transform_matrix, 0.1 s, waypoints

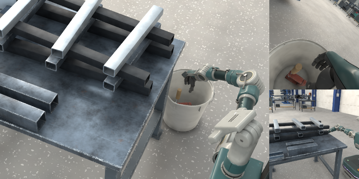R 353 -743 263, 2 7 -100, 54 -84 -5, 47, tips 15 15 124, 21 78 125, 4 77 125, -12 78 122, -27 80 109. Camera 158 906 1923, 20 -66 -73, -92 -37 9
matrix: 0.838 0.544 0.022 0.353 0.542 -0.837 0.070 -0.743 0.056 -0.047 -0.997 0.263; gripper: 0.047; thumb: 0.015 0.015 0.124; index: 0.021 0.078 0.125; middle: 0.004 0.077 0.125; ring: -0.012 0.078 0.122; little: -0.027 0.080 0.109

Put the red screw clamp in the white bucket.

matrix: 0.838 0.545 0.022 0.353 0.543 -0.837 0.074 -0.743 0.058 -0.050 -0.997 0.307; gripper: 0.048; index: 0.021 0.077 0.125; middle: 0.004 0.078 0.125; little: -0.027 0.079 0.109
